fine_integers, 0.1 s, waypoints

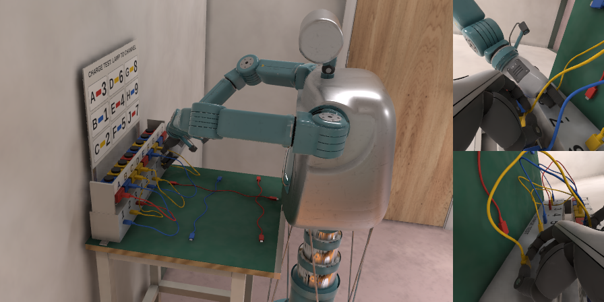R 607 -166 52, 58 5 -81, -4 100 3, 3, tips 19 33 106, 20 58 108, 7 45 62. L 587 -111 143, 58 -3 -81, 5 100 0, 2, tips 18 -35 106, 19 -59 108, 6 -44 74. Base. Camera 155 1277 847, 13 -89 -43, -98 -17 5
60720,-16570,5153,-409,25167,579,346,1866,3317,10643,2023,5831,10785,662,4496,6224,58721,-11088,14269,646,25217,-213,177,1780,-3479,10598,1860,-5925,10763,628,-4387,7439,0,0,0

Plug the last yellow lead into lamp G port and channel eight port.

60909,-16525,5063,-421,25193,576,0,1937,4920,9742,2132,4215,9673,661,4481,6288,59267,-11083,14314,428,25231,-140,173,1787,-3509,10527,1856,-5942,10762,619,-4313,7296,4,2,-2
